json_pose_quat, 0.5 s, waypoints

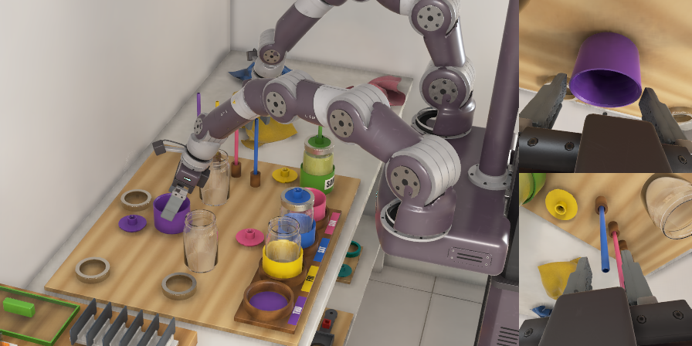R 501 -250 199, 20 -17 -96, 64 77 0, 40. L 634 -24 77, 42 8 -91, -21 98 -1, 94. Base. Camera -24 1515 1211, 24 -81 -53, -96 -29 2
{"right": {"position": [0.501, -0.250, 0.199], "rotation": [0.125, 0.337, 0.932, -0.048], "gripper": 0.040}, "left": {"position": [0.634, -0.024, 0.077], "rotation": [0.216, -0.103, 0.971, 0.019], "gripper": 0.094}, "base": [0.000, 0.000, 0.000]}

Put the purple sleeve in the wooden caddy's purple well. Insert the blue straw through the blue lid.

{"right": {"position": [0.502, -0.251, 0.173], "rotation": [0.126, 0.336, 0.932, -0.047], "gripper": 0.015}, "left": {"position": [0.634, -0.024, 0.060], "rotation": [0.215, -0.099, 0.971, 0.019], "gripper": 0.085}}
